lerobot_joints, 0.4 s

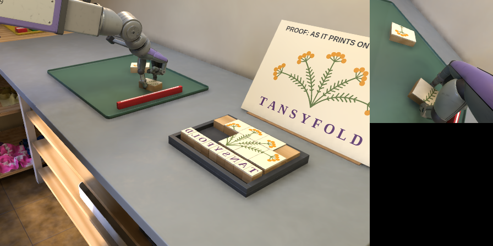R joints -2 73 76 15 -38 -24, 684 64 27, 0 0 -100, 96 29 0, 15, tips 15 21 122, 15 70 123, 7 32 73, -8 28 68, -16 30 58. Torso joints 710. Base. Camera 99 -868 443, 55 70 -46, 79 -61 2
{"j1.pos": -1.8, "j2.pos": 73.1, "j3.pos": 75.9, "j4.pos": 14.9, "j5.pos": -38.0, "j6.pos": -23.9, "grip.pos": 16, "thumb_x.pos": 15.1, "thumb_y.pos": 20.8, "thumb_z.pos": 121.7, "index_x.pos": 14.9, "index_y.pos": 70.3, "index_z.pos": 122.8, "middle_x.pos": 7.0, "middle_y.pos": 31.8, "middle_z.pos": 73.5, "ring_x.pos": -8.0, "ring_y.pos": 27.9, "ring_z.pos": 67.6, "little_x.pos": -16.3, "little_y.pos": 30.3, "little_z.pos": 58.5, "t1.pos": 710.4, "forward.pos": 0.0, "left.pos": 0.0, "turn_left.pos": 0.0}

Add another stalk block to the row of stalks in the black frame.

{"j1.pos": -1.4, "j2.pos": 75.4, "j3.pos": 69.3, "j4.pos": 14.9, "j5.pos": -40.4, "j6.pos": -24.3, "grip.pos": 0, "thumb_x.pos": 16.1, "thumb_y.pos": 32.9, "thumb_z.pos": 118.8, "index_x.pos": 16.3, "index_y.pos": 59.1, "index_z.pos": 121.3, "middle_x.pos": 7.0, "middle_y.pos": 31.8, "middle_z.pos": 70.5, "ring_x.pos": -8.1, "ring_y.pos": 27.4, "ring_z.pos": 65.2, "little_x.pos": -16.3, "little_y.pos": 31.3, "little_z.pos": 57.5, "t1.pos": 710.4, "forward.pos": 0.0, "left.pos": -0.1, "turn_left.pos": 0.0}
